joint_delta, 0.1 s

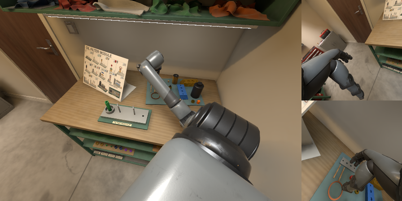R joints 8 32 15 105 4 -92 42, 511 -539 148, -1 -2 -100, 60 -80 1, 69, tips 17 4 124, 27 90 125, 6 89 125, -13 40 67. L joints 20 47 -7 128 39 -97 36, 542 272 254, 0 0 -100, -100 0 0, 96, tips 17 13 122, 29 -106 123, 6 -107 125, -18 -107 121. Torso joints 730. Base. Head -48 48. Camera 103 -58 623, 45 -50 -74, -74 -67 0

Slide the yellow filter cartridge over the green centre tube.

R490527549453534540471501t500499500i500500500m500500500r500500500 B500500500
